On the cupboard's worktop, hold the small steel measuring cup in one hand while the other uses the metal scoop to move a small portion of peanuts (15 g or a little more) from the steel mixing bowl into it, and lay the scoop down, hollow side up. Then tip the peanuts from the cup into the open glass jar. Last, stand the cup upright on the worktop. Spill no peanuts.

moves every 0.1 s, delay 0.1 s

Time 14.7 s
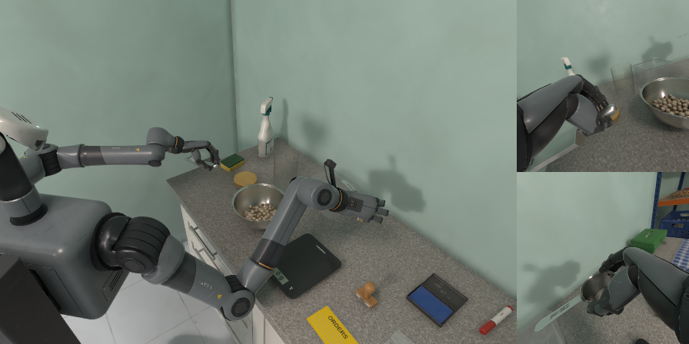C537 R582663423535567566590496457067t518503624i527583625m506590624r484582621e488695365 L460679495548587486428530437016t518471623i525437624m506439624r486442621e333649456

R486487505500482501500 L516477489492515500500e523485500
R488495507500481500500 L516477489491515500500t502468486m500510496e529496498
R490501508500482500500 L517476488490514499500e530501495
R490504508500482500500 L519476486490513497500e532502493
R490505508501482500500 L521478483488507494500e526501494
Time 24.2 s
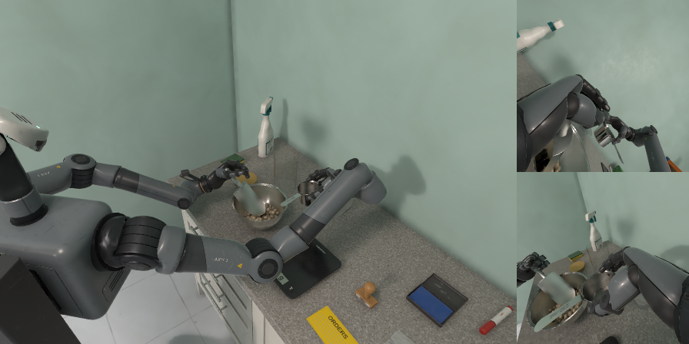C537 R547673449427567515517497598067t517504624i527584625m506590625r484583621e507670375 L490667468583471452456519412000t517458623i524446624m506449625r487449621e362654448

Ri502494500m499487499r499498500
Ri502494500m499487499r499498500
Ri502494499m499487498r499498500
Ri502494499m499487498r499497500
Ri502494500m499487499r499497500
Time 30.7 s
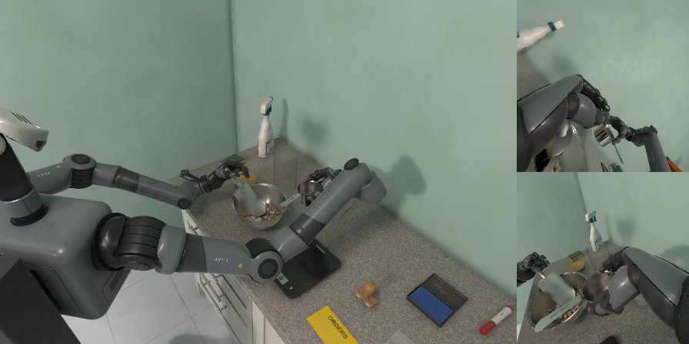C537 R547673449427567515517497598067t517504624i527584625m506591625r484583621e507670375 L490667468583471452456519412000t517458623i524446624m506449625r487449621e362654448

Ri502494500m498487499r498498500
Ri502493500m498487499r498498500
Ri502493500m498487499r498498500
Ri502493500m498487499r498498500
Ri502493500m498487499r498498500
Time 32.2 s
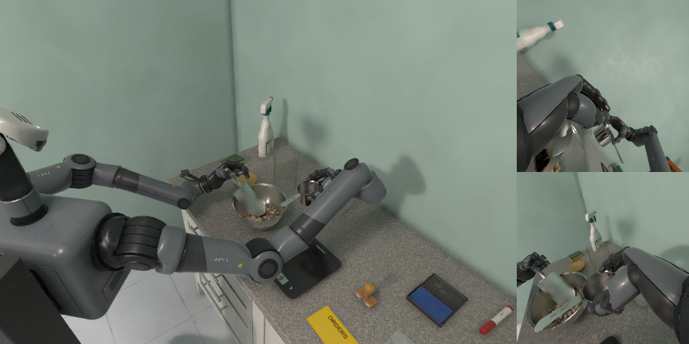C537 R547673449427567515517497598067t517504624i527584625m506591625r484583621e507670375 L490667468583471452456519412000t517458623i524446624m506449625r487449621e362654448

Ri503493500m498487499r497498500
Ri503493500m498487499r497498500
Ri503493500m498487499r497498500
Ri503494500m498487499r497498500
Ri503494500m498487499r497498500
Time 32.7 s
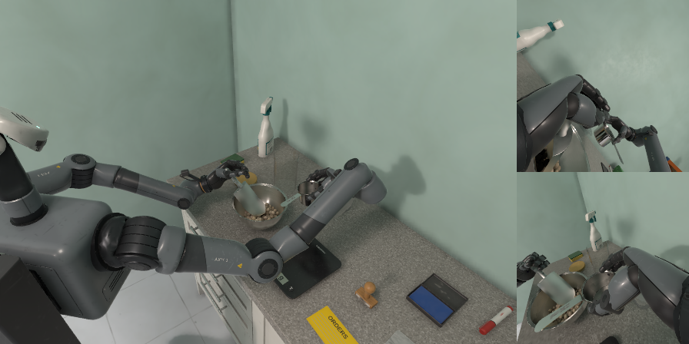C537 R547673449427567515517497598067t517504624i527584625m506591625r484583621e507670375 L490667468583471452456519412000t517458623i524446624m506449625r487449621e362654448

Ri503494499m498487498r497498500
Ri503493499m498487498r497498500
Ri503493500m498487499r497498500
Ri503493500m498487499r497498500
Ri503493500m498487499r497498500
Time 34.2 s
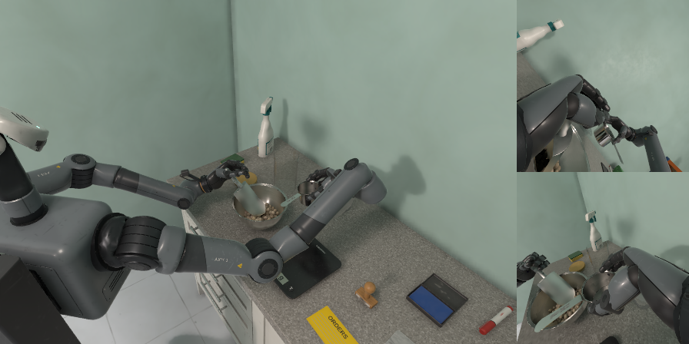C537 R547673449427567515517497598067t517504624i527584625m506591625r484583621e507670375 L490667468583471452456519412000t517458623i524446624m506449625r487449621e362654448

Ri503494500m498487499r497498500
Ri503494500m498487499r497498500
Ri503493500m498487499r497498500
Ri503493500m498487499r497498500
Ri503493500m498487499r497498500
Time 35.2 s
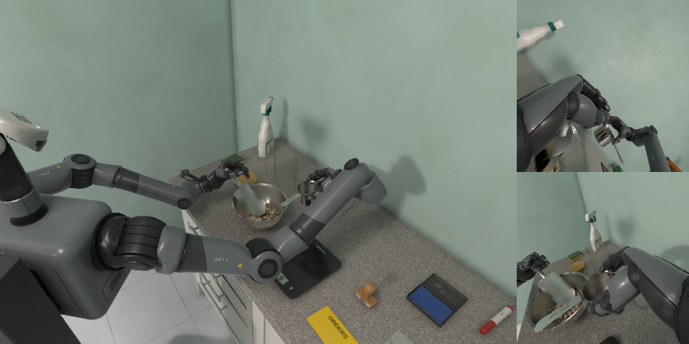C537 R547673449427567515517497598067t517504624i527584625m506591625r484583621e507670375 L490667468583471452456519412000t517458623i524446624m506449625r487449621e362654448

Ri503493500m498487499r497498500
Ri503493500m498487499r497498500
Ri503493500m498487499r497498500
Ri503494499m498487498r497498500
Ri503494499m498487498r497498500
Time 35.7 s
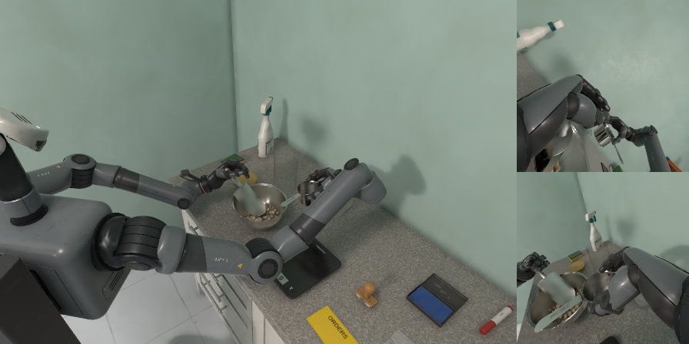C537 R547673449427567515517497598066t517504624i527584625m506591625r484583621e507670375 L490667468583471452456519412000t517458623i524446624m506449625r487449621e362654448

Ri503494500m498487499r497498500
Ri503493500m498487499r497498500
Ri503493500m498487499r497498500
Ri503493500m498487499r497498500
Ri503493500m498487499r497498500
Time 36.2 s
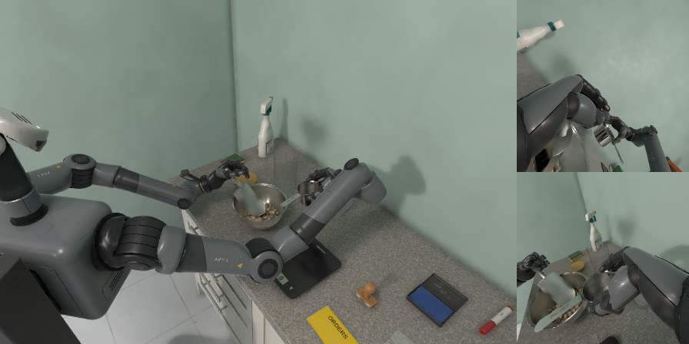C537 R547673449427567515517497598067t517504624i527584625m506591625r484583621e507670375 L490667468583471452456519412000t517458623i524446624m506449625r487449621e362654448

Ri503494500m498487499r497498500
Ri503494500m498487499r497498500
Ri503494500m498487499r497498500
Rt502521500i503493500m498487499r497498500
Ri503493500m498487499r497498500
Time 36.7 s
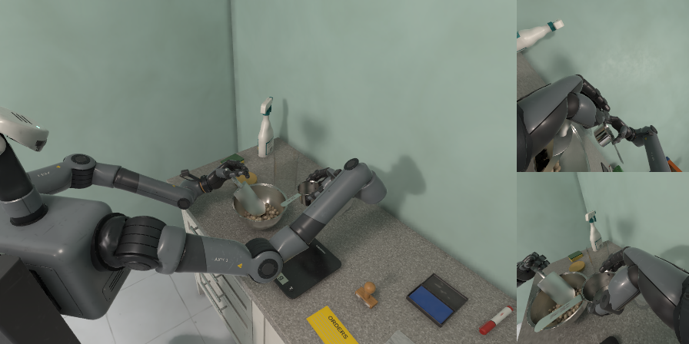C537 R547673449427567515517497598067t517504624i527584625m506591625r484583621e507670375 L490667468583471452456519412000t517458623i524446624m506449625r487449621e362654448

Ri503493500m498487499r497498500
Rt501520499i503493499m498487498r497498500
Rt500520499i503493499m498487498r497498500
Ri503493499m498487498r497498500
Ri502493500m498487499r497498500
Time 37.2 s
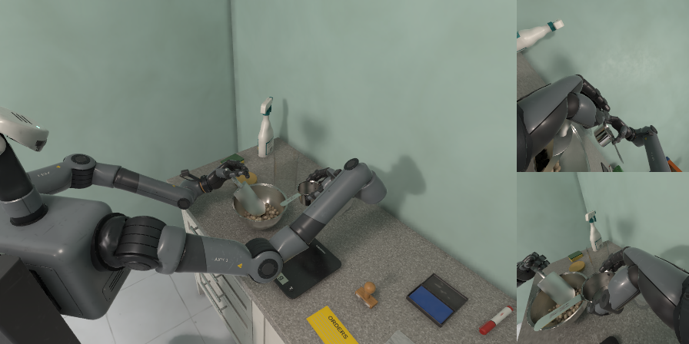C537 R547673449427567515517497598067t518504624i527584625m506590625r484583621e507670375 L490667468583471452456519412000t517458623i524446624m506449625r487449621e362654448

Rt500521499i502493500m498487499r497498500
Ri503493500m498487499r497498500
Ri503493500m498487499r497498500
Ri503493500m498487499r497498500
Ri503493500m498487499r497498500
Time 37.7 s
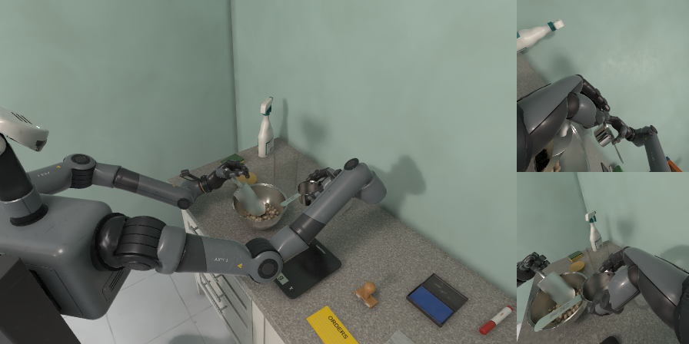C537 R547673449427567515517497598067t517504624i527584625m506591625r484583621e507670375 L490667468583471452456519412000t517458623i524446624m506449625r487449621e362654448

Ri503493500m498487499r497498500
Ri503493500m498487499r497498500
Ri503493500m498487499r497498500
Ri503493500m498487499r497498500
Ri503493499m498487498r497498500
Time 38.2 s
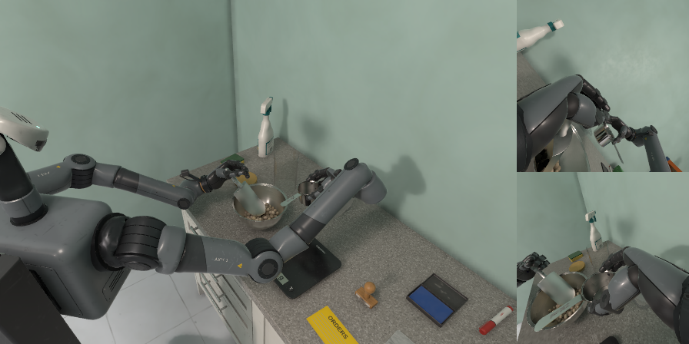C537 R547673449427567515517497598066t517504624i527584625m506591625r484583621e507670375 L490667468583471452456519412000t517458623i524446624m506449625r487449621e362654448

Ri503493499m498487498r497498500
Ri503493500m498487499r497498500
Ri503493500m498487499r497498500 L498501500t499504500i500497500m500495500r500495501
Ri503493500m498487499r497498500 L496503501t499515501i501487501m500489500r499489500
Ri503493500m498487499r497498500 L495505502t499523501i502482501m500480501r498478500
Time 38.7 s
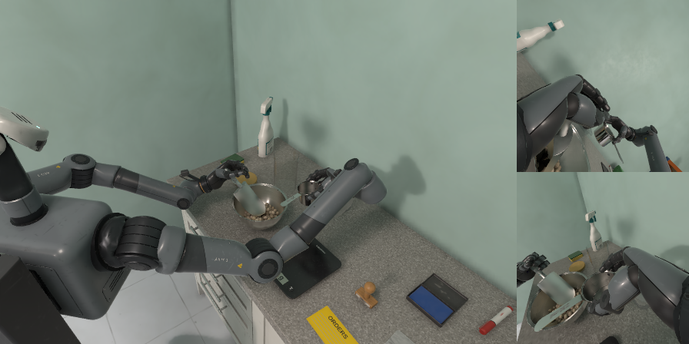C537 R547673449427567515517497598067t517504624i527584625m506591625r484583621e507670375 L489667468583471452456519412000t516459623i524444624m506447624r487446622e362654448

Ri503493500m498487499r497498500 L494506502t500521500i502482500m500485500r498482500
Ri503493500m498487499r497498500 L494507502m500486500r499490500
Ri503493500m498487499r497498500 L494506502t501505500m500492500r499494499
Ri503493500m498487499r497498500 L494505502
Ri503493500m498487499r497498500 L495505502m500498500r500497500
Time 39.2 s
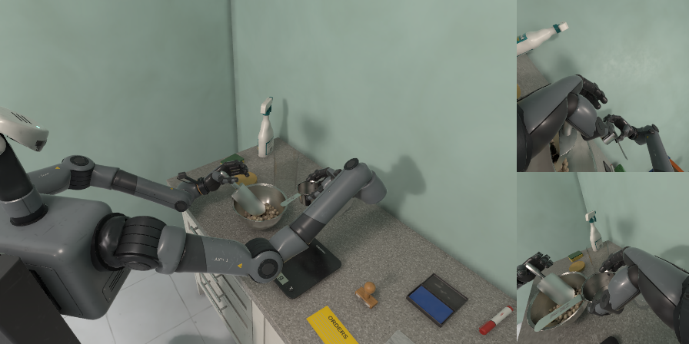C537 R547673450427567515517497598067t517504624i527584625m506591625r484583621e507670376 L486671469583471452456519412042t516483624i526424625m506425625r485426621e360656449

Ri503493499m498487498r497498500 L495503504496497497500
Ri503493499m498487498r497498500 L494501507491493495500
Ri503493500m498487499r497498500 L494500507489491493500
Rt500521499i503493500m498487499r497498500 L493501507488490492500e499514495
Ri503493500m498487499r497498500 L493503507487489492500
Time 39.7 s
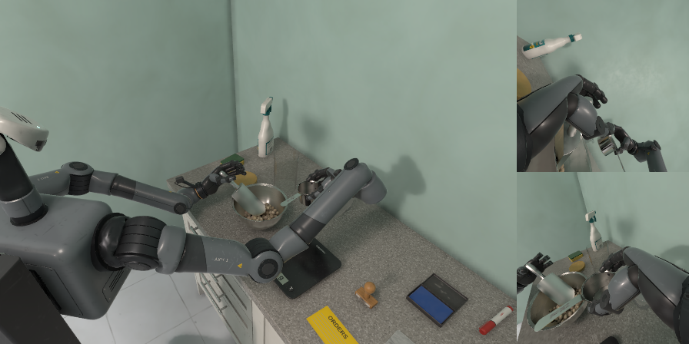C537 R547673450427567515517497598067t517504624i527584625m506591625r484583621e507670376 L483672473584458465467511406042t517483624i526424624m506424625r485424621e358661448

Ri503493500m498487499r497498500 L493504506487489492500
Ri503493500m498487499r497498500 L493504504487490492500
Ri503493500m498487499r497498500 L492504503486490492500
Ri503493500m498487499r497498500 L492505503487489492500
Ri503493500m498487499r497498500 L493506501487489492500
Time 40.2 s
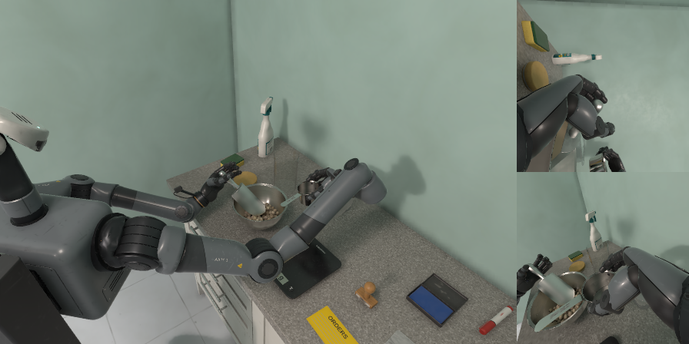C537 R547673450427567515517497598067t517504624i527584625m506591625r484583621e507670376 L479674476580441495487490401042t517483624i526424624m506424625r485424621e358670443

Ri503493500m498487499r497498500 L494507500487490492500e509514487
Ri503493499m498487498r497498500 L495507499487490492500e511511487
Ri503493499m498487498r497498500 L495507498487489492500e513507488
Ri503493500m498487499r497498500 L496507496487490492500e515503489
Ri503493500m498487499r497498500 L497506496489492493500e514502490
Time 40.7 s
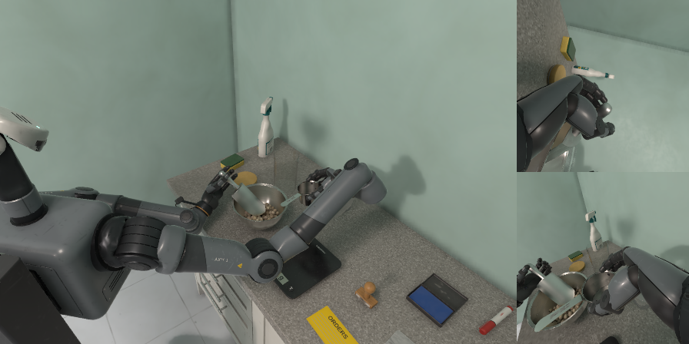C537 R547673450427567515517497598067t517504624i527584625m506591625r484583621e507670376 L475678477568432526503467406042t517483624i526424624m506424625r485424621e362677436

Ri503493500m498487499r497498500 L498505496491493494500
Ri503493500m498487499r497498500 L499503498495495497500
Ri503493500m498487499r497498500
Ri503493500m498487499r497498500
Ri503493500m498487499r497498500
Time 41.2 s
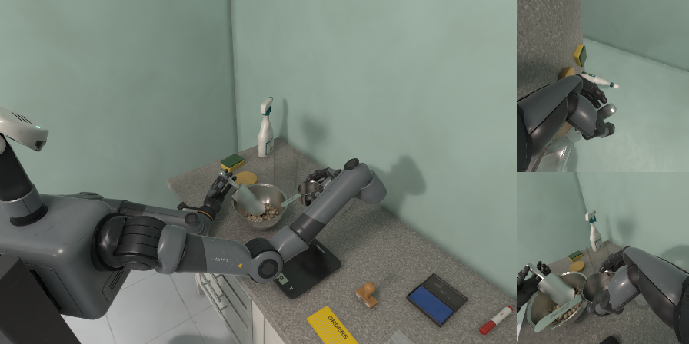C537 R547673449427567515517497598067t517504624i527584625m506591625r484583621e507669375 L475680476560431539509457410042t517483624i526424624m506424625r485424621e367679432

Ri503493500m498487499r497498500
Ri503493500m498487499r497498500
Ri503493500m498487499r497498500
Ri503493499m498487498r497498500
Ri503493499m498487498r497498500
Ri503493500m498487499r497498500 Lt500497500i500501500m500502500r500502500
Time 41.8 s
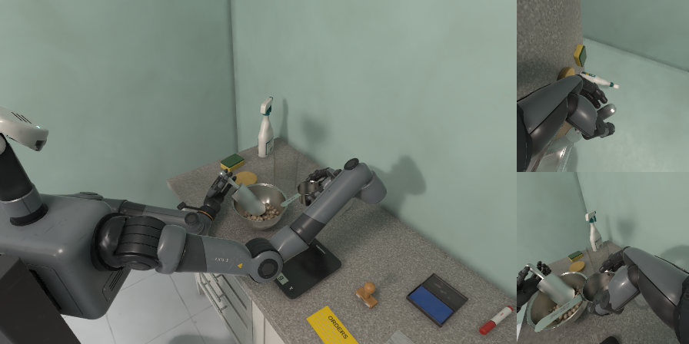C537 R547673449427567515517497598066t517504624i527584625m506591625r484583621e507669376 L475680476560431539509457410042t517483624i526424624m506424625r485424621e367678432

Ri503493500m498487499r497498500 L498502496t500494500i500504500m500505500r500505500
Ri503493500m498487499r497498500 L497504492t500494500m500505500r500505500
Ri503493500m498487499r497498500 L497503494t500495500i500504500m500505500r500505500
Ri503493500m498487499r497498500 Lt500495500i500504500m500505500r500505500
Ri503493500m498487499r497498500 Lt500495500i500504500m500505500r500505500
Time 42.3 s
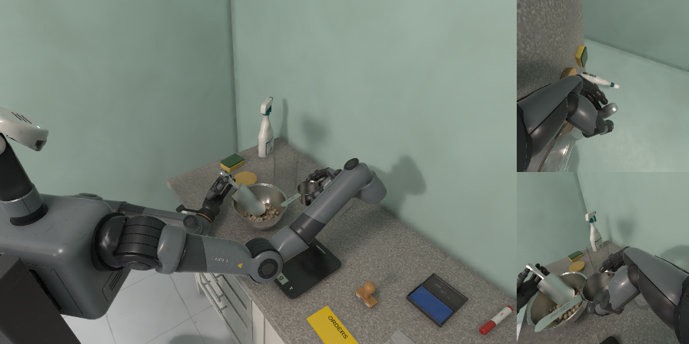C537 R547673449427567515517497598067t517504624i527584625m506591625r484583621e507669376 L474681474560431539509457410032t517476624i526428624m506429625r485429621e366680432

Ri503493500m498487499r497498500 Lt500495500i500504500m500506500r500506500
Ri503493500m498487499r497498500 L500500499t500495500i500504500m500506500r500506500
Ri503493500m498487499r497498500 Lt500495500i500504500m500506500r500506500
Ri503493500m498487499r497498500 Lt500500499i500504500m500501499r501506500
Ri503493499m498487498r497498500 Lt500500499i500504500m500500499r501506500
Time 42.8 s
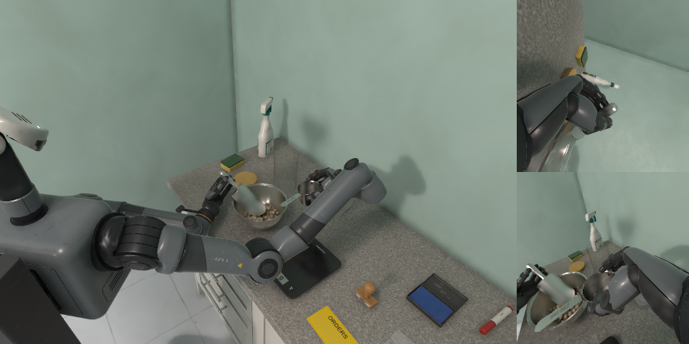C537 R547673450427567515517497598066t517504624i527584625m506591625r484583621e507669375 L474681474560431539509457410019t517471624i525434624m506436625r486438621e366680432

Ri503493499m498487498r497498500 Li500505500r500501499
Ri503493500m498487499r497498500 Li500505500
Rt501521499i503493500m498487499r497498500 Lt501489497i500504498m500503499r500503499
Ri503493500m498487499r497498500 Lt502476493i499510496m500506498r500503499
Ri503493500m498487499r497498500 Lt504465486i499517493m500509496r500504499
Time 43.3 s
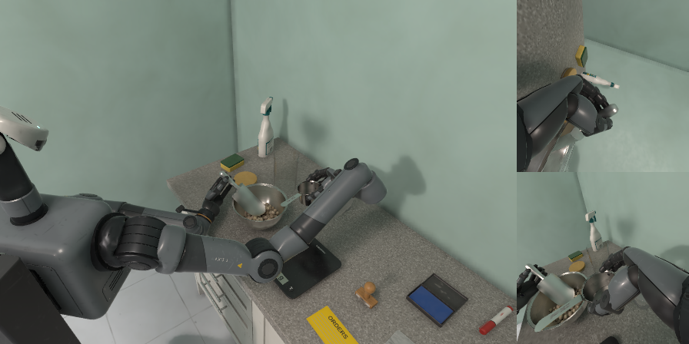C537 R547673450427567515517497598067t517504624i527584625m506591625r484583621e507669376 L474681474560431539509457410018t517472623i525438625m506437624r486440621e366680432

Ri503493500m498487499r497498500 Li499518493m500509496r500505498
Ri503493500m498487499r497498500 Li498519493m500510496
Ri503493500m498486499r497498500
Ri503493500m498486499r497498500
Ri503493500m498486499r497498500
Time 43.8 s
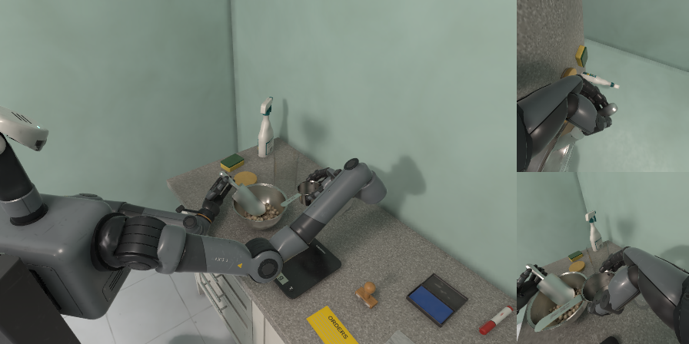C537 R547673450427567515517497598066t517504624i527584625m506591625r484583621e507669375 L474681474560431539509457410015t516469623i525438624m506438624r486440621e366680432

Ri503493499m498487498r497498500
Ri503493499m498487498r497498500
Ri503493499m498487498r497498500
Ri502493500m498487499r497498500
Ri502493500m498487499r497498500
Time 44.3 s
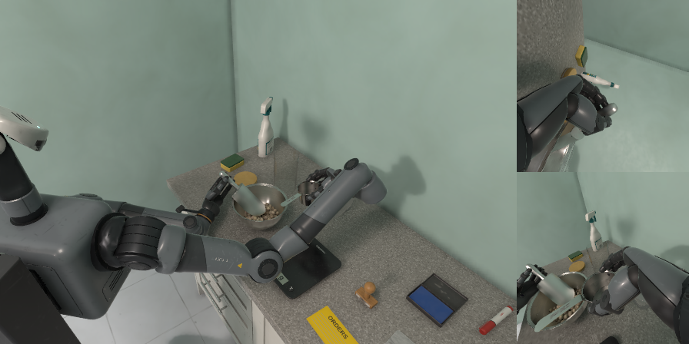C537 R547673450427567515517497598067t517504624i527584625m506591625r484583621e507669375 L474681474560431539509457410015t516469623i525438625m506438624r486440621e366680432

Ri502493500m498487499r497498500
Ri502493500m498487499r497498500
Ri502493500m498487499r497498500
Ri502493500m498487499r497498500
Ri502493500m498487499r497498500
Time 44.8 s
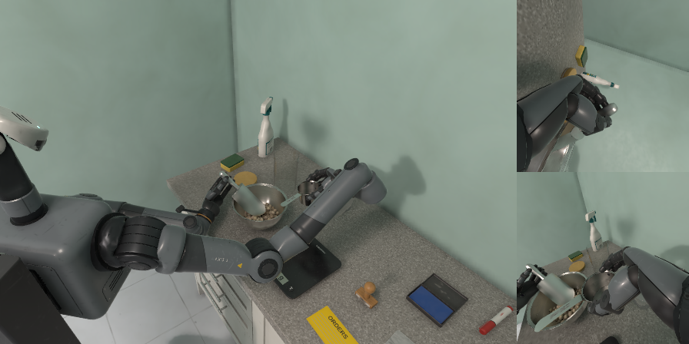C537 R547673450427567515517497598067t517504624i527584625m506591625r484583621e507669375 L474681474560431539509457410015t516469623i525438625m506438624r486440621e366680432

Ri503493500m498487499r497498500
Ri503493500m498487499r497498500
Ri503493500m498487499r497498500
Ri503493500m498486499r497498500
Ri503493500m498486499r497498500
Ri503493500m498486499r497498500
Ri503493499m498487498r497498500
Ri503493499m498487498r497498500
Ri502493499m498487498r497498500
Ri502493500m498487499r497498500
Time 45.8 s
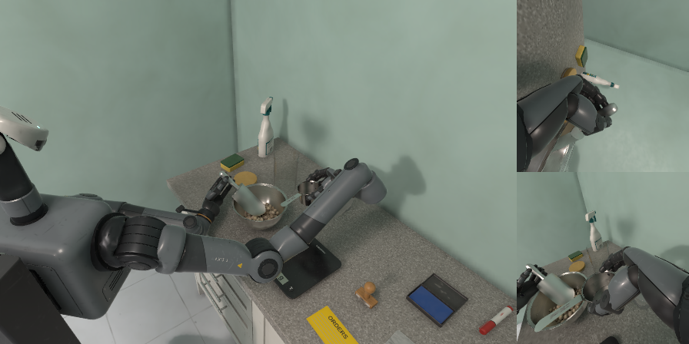C537 R547673450427567515517497598067t517504624i527584625m506591625r484583621e507669375 L474681474560431539509457410015t516469623i525438625m506438624r486440621e366680432

Ri502493500m498487499r497498500
Ri502493500m498487499r497498500
Ri502493500m498487499r497498500
Ri502493500m498487499r497498500
Ri502493500m498487499r497498500
Ri502493500m498487499r497498500
Ri502493500m498487499r497498500
Ri502493500m498487499r497498500
Ri502493500m498487499r497498500
Ri502493500m498486499r497498500
Ri502493500m498486499r497498500
Rt502521499i502493499m498487498r497498500
Ri503493499m498487498r497498500
Ri502493499m498487498r497498500
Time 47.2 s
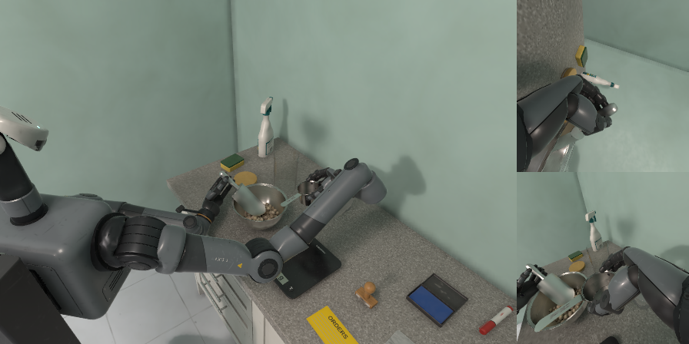C537 R547673450427567515517497598066t517504624i527584625m506591625r484583621e507669375 L474681474560431539509457410015t516469623i525438625m506438624r486440621e366680432

Ri502493500m498487499r497498500 Lt505468486r500506498
Rt500521499i502493500m498487499r497498500
Ri502493500m498487499r497498500
Ri502493500m498487499r497498500
Ri502493500m498487499r497498500
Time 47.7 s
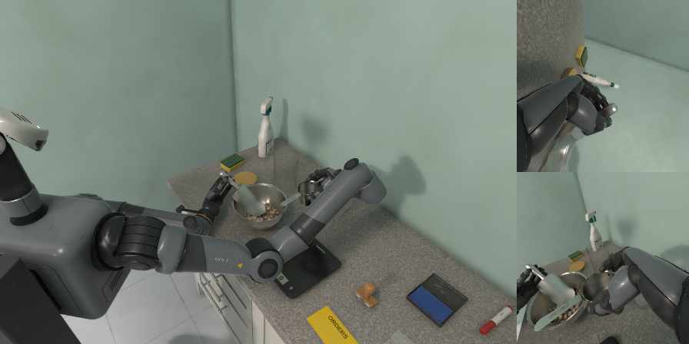C537 R547673450427567515517497598067t517504624i527584625m506591625r484583621e507669375 L474681474560431539509457410015t517469623i525438625m506438624r486440621e366680432

Ri502493500m498487499r497498500
Ri502493500m498487499r497498500
Ri502493500m498487499r497498500
Ri502493500m498487499r497498500
Ri502493499m498487498r497498500
